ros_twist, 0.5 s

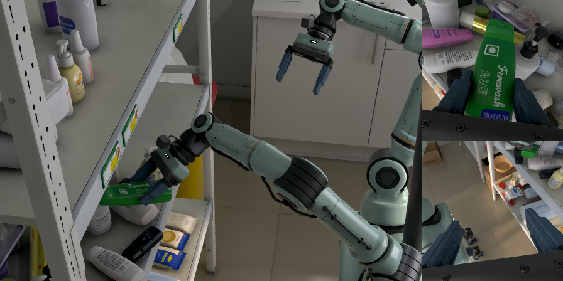R 234 -217 286, 31 68 -66, 93 -35 7, 94. L 584 91 136, 68 47 -56, 60 -80 6, 59. Camera 201 1121 1112, 15 -78 -61, -98 -18 -2

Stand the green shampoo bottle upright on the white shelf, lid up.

right_twist: {linear: {x: 0.132, y: 0.054, z: -0.057}, angular: {x: 0.27, y: 0.37, z: -0.15}}
right_gripper: {position: 0.094}
left_twist: {linear: {x: -0.042, y: -0.058, z: 0.007}, angular: {x: 0.00, y: -0.22, z: -0.63}}
left_gripper: {position: 0.054}
